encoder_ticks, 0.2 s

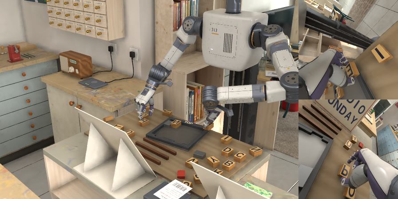R joints 12 31 -28 120 13 -83 38, 490 -189 64, -1 0 -100, 100 0 -1, 33, tips 15 14 124, 15 79 125, 6 44 73, -10 40 63, -21 39 57. L joints 62 43 -86 104 109 -81 -128, 370 107 78, 3 -37 -93, 100 9 0, 24, tips 15 -19 124, 15 -74 125, 6 -44 65, -10 -41 58, -21 -41 53. Torso joints 824. Base. Camera 1596 930 825, -65 -65 -39, -70 72 -2
2184,2402,1728,3409,2192,1108,2475,33,15,14,124,15,79,125,6,44,73,-10,40,63,-21,39,57,2759,2539,1073,3227,3294,1126,597,24,15,-19,124,15,-74,125,6,-44,65,-10,-41,58,-21,-41,53,824,0,0,2048

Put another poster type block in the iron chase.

2187,2409,1738,3398,2201,1118,2470,33,15,14,124,16,79,125,6,44,74,-10,40,64,-21,39,59,2766,2414,1073,3163,3283,1167,679,10,16,-38,121,17,-55,121,6,-44,63,-10,-41,57,-21,-41,52,824,0,0,2048
